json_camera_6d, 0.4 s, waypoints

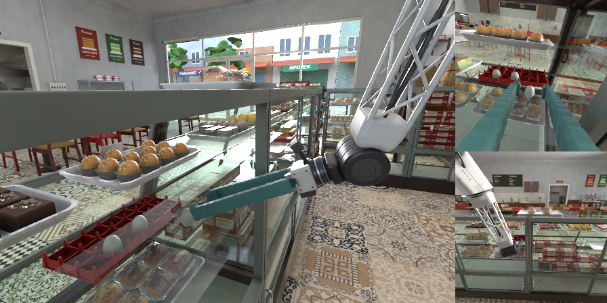R -61 148 676, -86 32 41, 34 -24 91, 75. Camera 398, -2 -97 -25
{"arm": {"position": [-0.061, 0.148, 0.676], "rotation": [-0.392, -0.915, -0.100, 0.339, -0.245, 0.909], "gripper": 0.075}}

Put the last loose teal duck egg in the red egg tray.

{"arm": {"position": [-0.092, 0.165, 0.691], "rotation": [-0.354, -0.927, -0.120, 0.338, -0.246, 0.908], "gripper": 0.067}}
